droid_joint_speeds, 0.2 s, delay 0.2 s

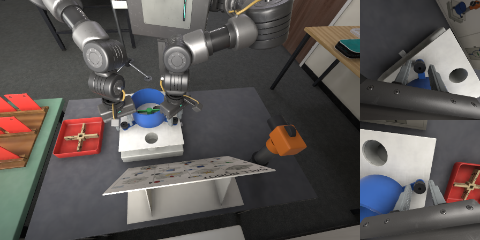R joints 107 1 -128 79 -56 24 -48, 583 -77 126, 0 0 -100, 61 -79 0, 40. L joints 102 14 -111 97 -70 9 49, 522 113 127, 0 0 -100, 83 -56 0, 41. Torso joints 714. Base. Camera 906 170 667, -58 -5 -81, -16 99 5

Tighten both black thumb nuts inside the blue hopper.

[0.07, -0.01, -0.11, 0.04, 0.15, 0.08, -1.96, 0.64, 0.06, -0.01, -0.06, 0.04, 0.06, 0.03, 2.09, 0.63, -0.006, 0.000, 0.000, 0.00]
